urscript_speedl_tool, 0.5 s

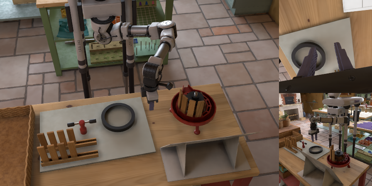R 58 1186 999, 1 100 0, 18 0 -98, 36. Base. Camera 1439, 0 74 67, 100 0 0

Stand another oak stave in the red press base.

speedl(in_tool([-0.287, 0.005, 0.019, 0.00, 0.00, 0.00]), a=5)
rq_move(171)
set_base([0.000, 0.000, 0.000])
